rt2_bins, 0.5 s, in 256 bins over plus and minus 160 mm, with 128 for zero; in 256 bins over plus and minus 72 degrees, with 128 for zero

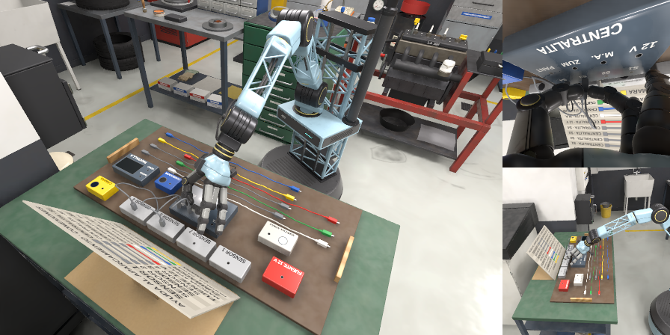R 919 391 64, 66 13 -74, -11 99 8, 5, tips 0 -16 158, 30 108 170, 0 12 160, -30 98 175. Base. Camera 1082 889 704, -44 -58 -68, -83 56 5

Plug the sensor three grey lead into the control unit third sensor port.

0 122 127 141 128 128 128 242 128 114 135 128 134 124 128 149 142 128 130 127 128 128 128
